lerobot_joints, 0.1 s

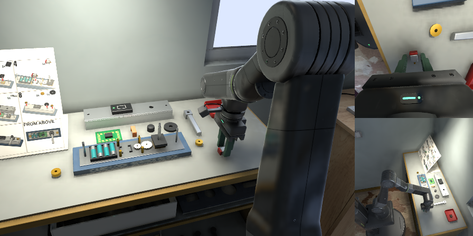R joints 7 29 91 0 60 -96, 503 -121 29, 0 0 -100, 100 -3 0, 36. Torso joints 333. Base. Camera -51 255 587, 76 -29 -58, -31 -95 7
{"j1.pos": 7.2, "j2.pos": 29.0, "j3.pos": 90.6, "j4.pos": 0.2, "j5.pos": 60.2, "j6.pos": -95.7, "grip.pos": 33, "t1.pos": 333.3, "forward.pos": 0.0, "left.pos": 0.0, "turn_left.pos": 0.0}

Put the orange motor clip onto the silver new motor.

{"j1.pos": 7.1, "j2.pos": 29.2, "j3.pos": 90.4, "j4.pos": 0.2, "j5.pos": 60.4, "j6.pos": -95.8, "grip.pos": 1, "t1.pos": 333.3, "forward.pos": 0.0, "left.pos": 0.2, "turn_left.pos": 0.0}
